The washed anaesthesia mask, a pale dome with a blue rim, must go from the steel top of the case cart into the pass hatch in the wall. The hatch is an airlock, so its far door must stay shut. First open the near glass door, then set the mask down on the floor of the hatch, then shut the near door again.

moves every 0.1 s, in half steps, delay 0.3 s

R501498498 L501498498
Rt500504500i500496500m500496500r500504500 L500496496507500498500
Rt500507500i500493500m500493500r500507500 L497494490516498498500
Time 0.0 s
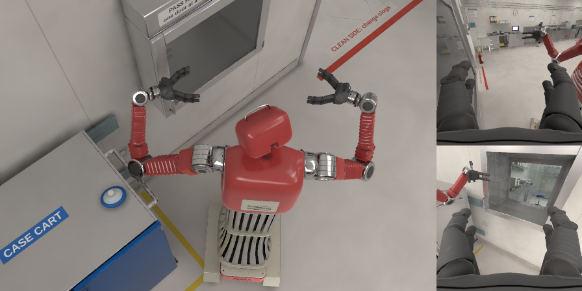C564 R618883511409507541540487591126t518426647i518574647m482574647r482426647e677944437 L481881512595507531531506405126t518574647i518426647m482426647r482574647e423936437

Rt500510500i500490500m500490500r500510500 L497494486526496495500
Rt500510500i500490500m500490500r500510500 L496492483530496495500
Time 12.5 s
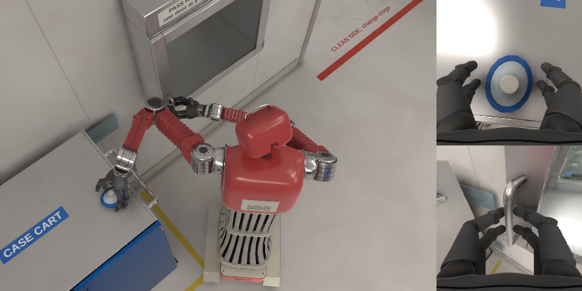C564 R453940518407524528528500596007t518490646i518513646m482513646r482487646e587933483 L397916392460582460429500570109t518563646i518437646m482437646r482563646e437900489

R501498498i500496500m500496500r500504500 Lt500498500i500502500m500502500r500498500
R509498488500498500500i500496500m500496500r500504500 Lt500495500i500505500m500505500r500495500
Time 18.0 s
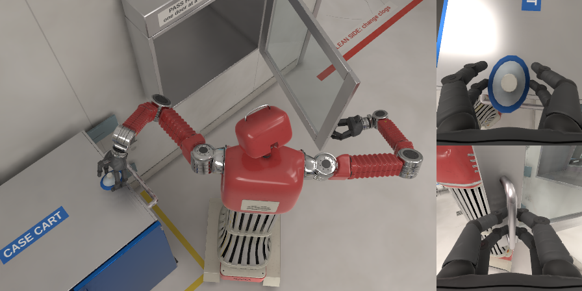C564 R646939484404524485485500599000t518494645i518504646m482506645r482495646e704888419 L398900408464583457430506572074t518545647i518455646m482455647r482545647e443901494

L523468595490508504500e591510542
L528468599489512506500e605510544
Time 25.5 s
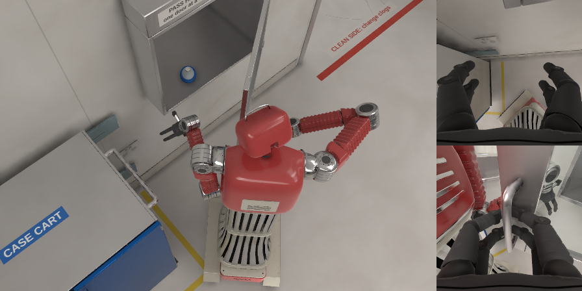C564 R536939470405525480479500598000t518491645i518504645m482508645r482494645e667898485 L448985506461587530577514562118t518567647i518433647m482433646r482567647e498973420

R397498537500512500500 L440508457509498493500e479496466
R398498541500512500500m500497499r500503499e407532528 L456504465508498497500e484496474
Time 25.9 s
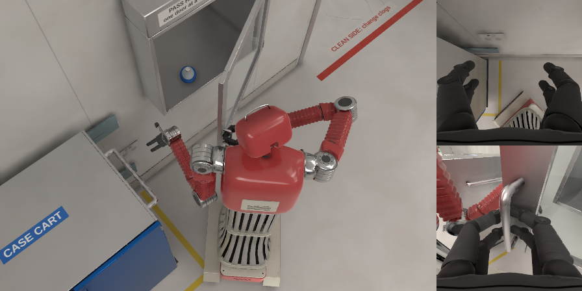C564 R514939477404524485485500599000t518491646i518505645m482508645r482494645e647904495 L432990495467588535576502565118t518567647i518433647m482433646r482567647e492973412

R404498552500518500500 L500498500
R405498555500520500500
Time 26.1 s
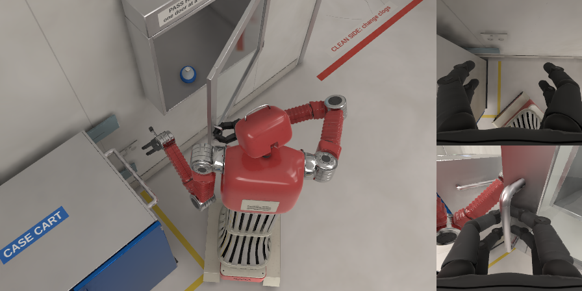C564 R503939481404524489489500599000t518491646i518505645m482508645r482494645e637908497 L428990492468587537576500565118t518567647i518433647m482433646r482567647e491973410

R410498555502520501500
R416498555502520501500
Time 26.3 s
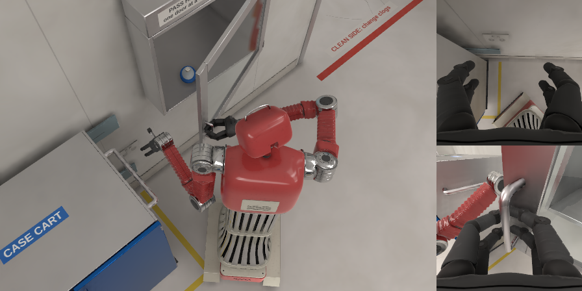C564 R493940487403524495495501600000t518491645i518504645m482508645r482494646e628910498 L427990492468587538576500565118t518567647i518433647m482433646r482567647e492973410

R425498554500518500500
R431498555500516500500
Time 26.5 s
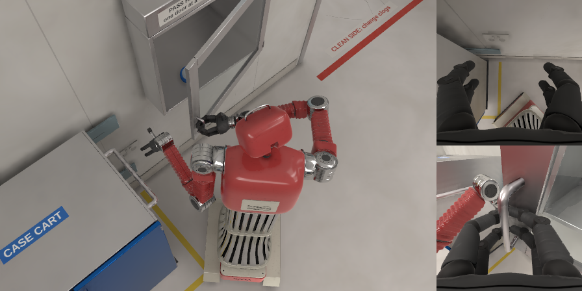C564 R483940493403524502502501600000t518491645i518504646m482508645r482494646e619913498 L427991492468587537576500565118t518567647i518433647m482433646r482567647e492973410

R436498552500516500500
R442498548500514500500
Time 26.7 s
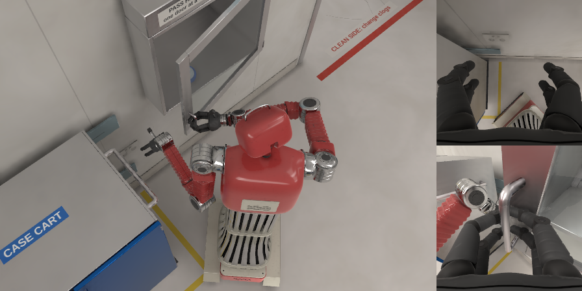C564 R474940499403524508508500600000t518491645i518504646m482508645r482494646e610915497 L427990492467587537576500565118t518567647i518433647m482433646r482567647e492973410

R451498543502512501500
R456496541502512501500
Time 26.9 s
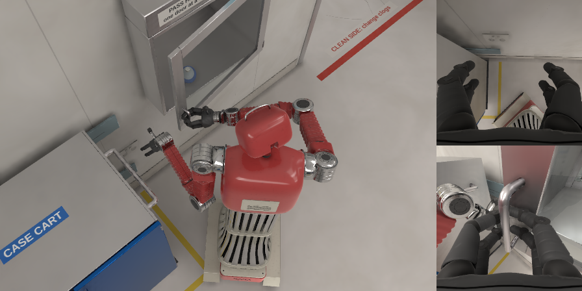C564 R467940505404524513514500599000t518491645i518504646m482508645r482494646e603916496 L427990492467587537576500565118t518567647i518433647m482433646r482567647e492973410

R462498537500512500500m500497500r500504499
R465498534500510500500
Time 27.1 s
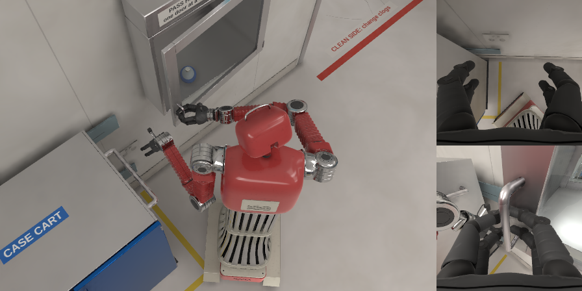C564 R461940510405524518518501598000t518491645i518504646m482508645r482494646e597916495 L427991492467587537576500565118t518567647i518433647m482433646r482567647e492973410

R468498532500508500500
R469498529500506500500i500501501m500496499
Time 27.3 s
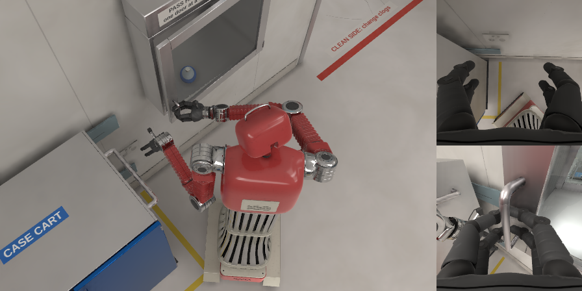C564 R456939514405524522522500597000t518491646i518503645m482508645r482494646e592916494 L427990492467587537576500565118t518567647i518433647m482433646r482567647e492973410

R473498526501506498500
R477498521t500504498i500503502
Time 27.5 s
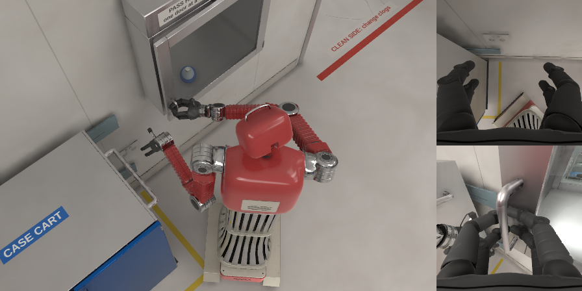C564 R454940518406524525526500597000t518489646i518501643m482508646r482495646e589917493 L428990492467587537576500565118t518567647i518433647m482433646r482567647e492973410

R484498513i500503502
Ri500504502
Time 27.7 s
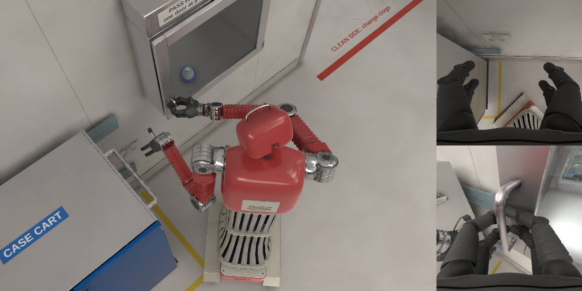C564 R451940520407523527528500596000t518488646i518500643m482508646r482495646e586917492 L428990492467587537576500565118t518567647i518433647m482433646r482567647e492973410

hold
Rt500504498
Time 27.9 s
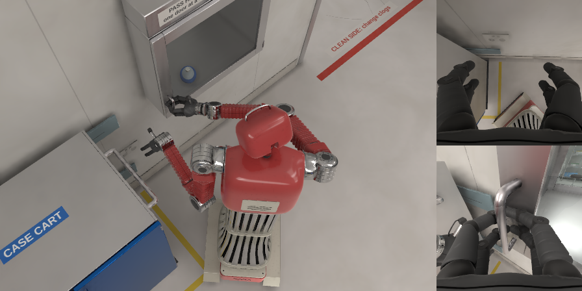C564 R450940521407524528529500596000t518488646i518499643m482507646r482494646e585917491 L428990492467587537576500565118t518567647i518433647m482433646r482567647e492973410

hold
Ri500506502
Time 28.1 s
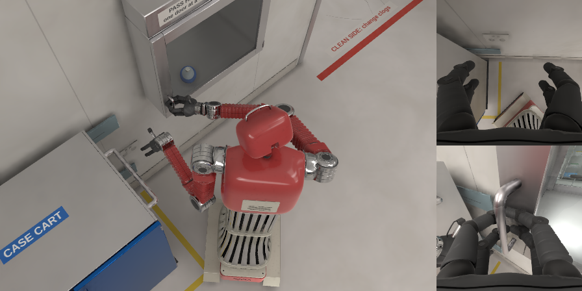C564 R450940522407523528529500596000t518487646i518499643m482507646r482494646e585917491 L428990492467587537576500565118t518567647i518433647m482433646r482567647e492973410

Rt500504499 L497502501
Rt500503499 L497502503
R491498507498500499500i500506503m500497499 L497502503
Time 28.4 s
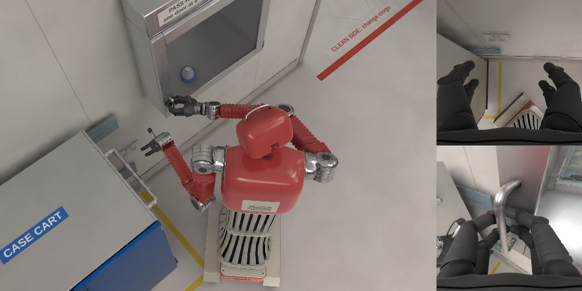C564 R450940522407523528529500596000t518487646i518499642m482507646r482494646e585917491 L428990492467587537576500565118t518567647i518433647m482433646r482567647e492973410

hold
Rr500503498
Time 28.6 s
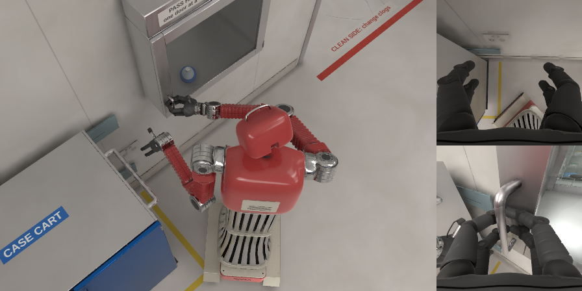C564 R450940521407524528529500596000t518487646i518499642m482507646r482494646e585917491 L427991492467587537576500565118t518567647i518433647m482433646r482567647e492973410

hold
Rm500498499
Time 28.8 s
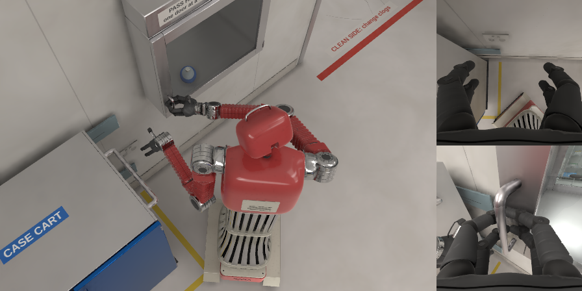C564 R450940521407523529530500596000t518487646i518499642m482507646r482494646e585917491 L427991492467587537576500565118t518567647i518433647m482433646r482567647e492973411

Rt500503499i500507503
hold
hold
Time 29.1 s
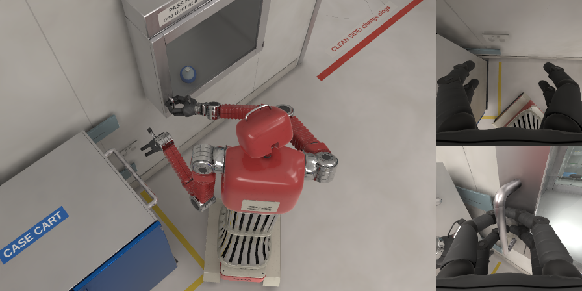C564 R450940522407523529530500595000t518487646i518499642m482507646r482494646e585917491 L427991492467587538576500565118t518567647i518433647m482433646r482567647e491973411

hold
Rt500502499
R493498506i500508503
R503496499t500494501i500517505m500506501r500495501e504480510
R516492493t500481501i500532506m500520502r500479502e520484514
R533490487t500472501i500540505m500529501r500469501e537496515
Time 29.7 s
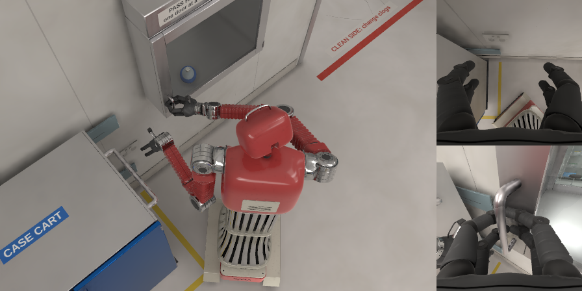C564 R450940522407523529530500595000t518487646i518499642m482507646r482494646e585918491 L427991492467587538576500565118t518567647i518433647m482433646r482567647e491973411

R547490480i500538503m500526500r500473500
R557488471t500489499i500530500m500516499r500484499
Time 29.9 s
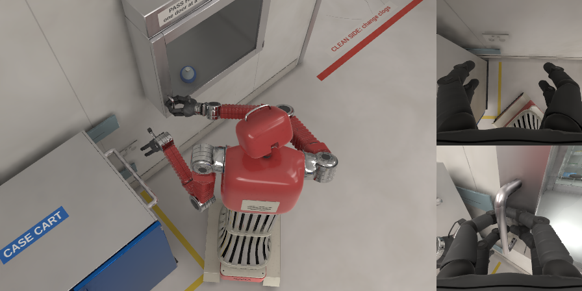C564 R450939521407523529530500596002t518484646i518503643m482509646r482492646e587916492 L427991493467587537576500565118t518567647i518433647m482433646r482567647e491973411

R564486463t500498499i500512498m500506499
R567486462t500502500i500500499
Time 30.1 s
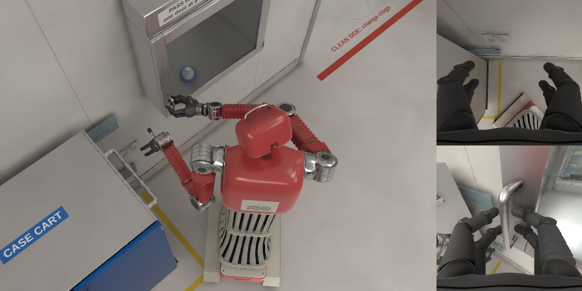C564 R454938519407524529530500596044t518466647i518526647m482527647r482473648e592917493 L427991493467587537576500565118t518567647i518433647m482433646r482567647e492973411

R561488466i500494500e562506507
R545490473t500502500e545502505
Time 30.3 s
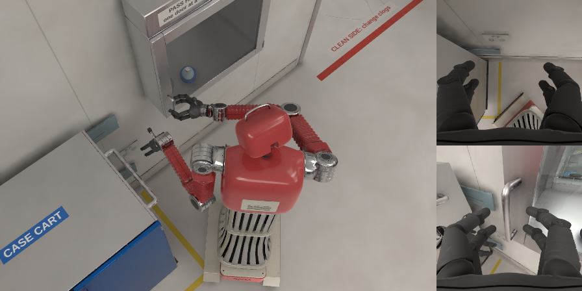C564 R461937516407524528529500596068t518459646i518543647m482537647r482464647e599920494 L427991493468587537576500565118t518567647i518433647m482433646r482567647e492973411

R529492481i500496500r500501500e529500503
R514494491t500502500i500497500e513504499
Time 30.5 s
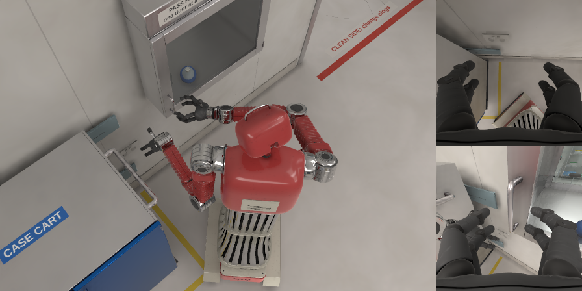C564 R468936512407524528529500596066t518461646i518543646m482537646r482463647e606921495 L427991493467587537576500565118t518567647i518433647m482433646r482567647e492973411

Rm500499500
hold
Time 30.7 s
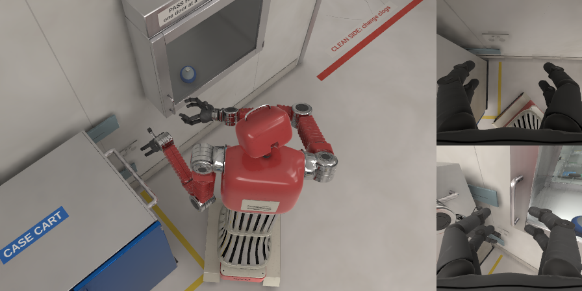C564 R472935510407524528529500596062t518462646i518539646m482537646r482463647e609921495 L427991493467587537576500565118t518567647i518433647m482433646r482567647e492973411

Ri500499500
Rt500501500i500499500
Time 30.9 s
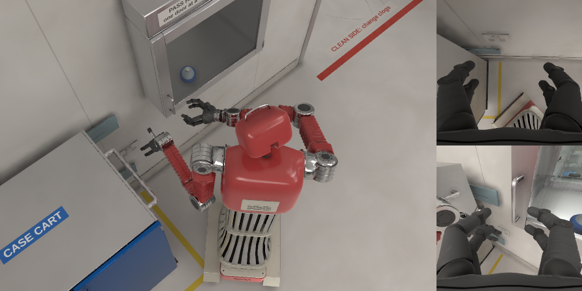C564 R473935509407524528529500596059t518463646i518538646m482537646r482463647e610921495 L427991493467587537576500565118t518567647i518433647m482433646r482567647e492973411

hold
Ri500499500
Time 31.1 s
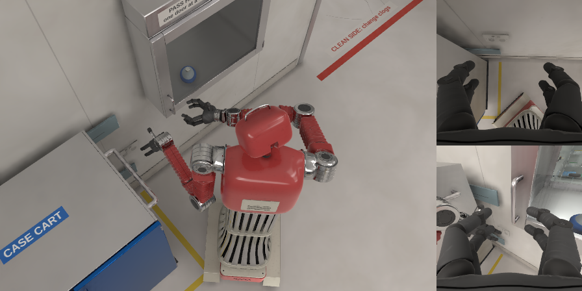C564 R473935509407524528529500596057t518464646i518537646m482536646r482463647e610921495 L427991493467587537576500565118t518567647i518433647m482433646r482567647e492973411

hold
hold
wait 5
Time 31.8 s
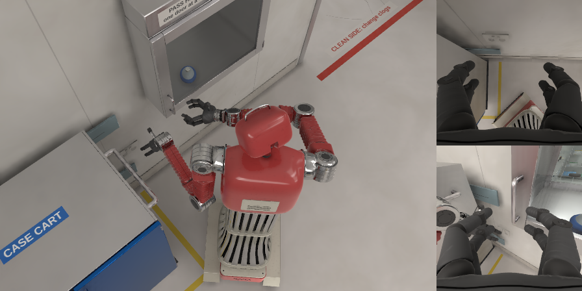C564 R473935509407524528529500596056t518464646i518537647m482536646r482463647e610921495 L427991493467587537576500565118t518567647i518433647m482433646r482567647e492973411

hold
hold
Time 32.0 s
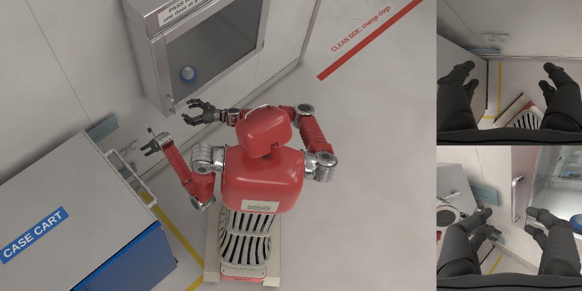C564 R473935509407524528529500596056t518464646i518537646m482536646r482463647e610921495 L427991493467587537576500565118t518567647i518433647m482433646r482567647e492973411

hold
hold
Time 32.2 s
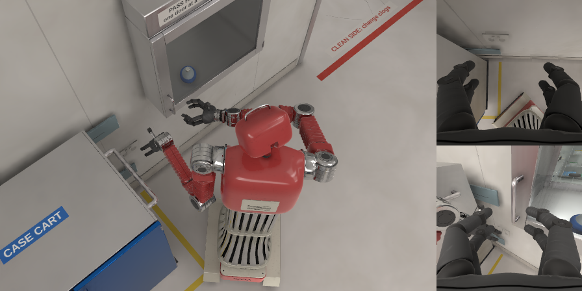C564 R473935509407524528529500596056t518464646i518537647m482536646r482463647e610921495 L427991493467587537576500565118t518567647i518433647m482433646r482567647e492973411

hold
hold
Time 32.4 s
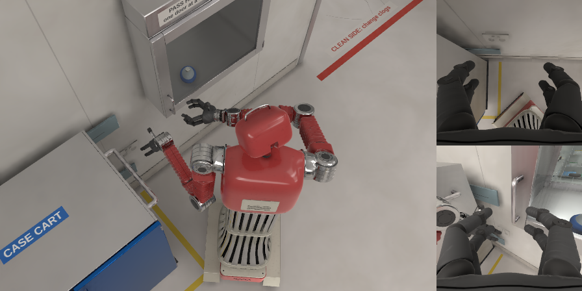C564 R473935509407524528529500596056t518464646i518537646m482536646r482463647e610921495 L427991493467587537576500565118t518567647i518433647m482433646r482567647e492973411

done
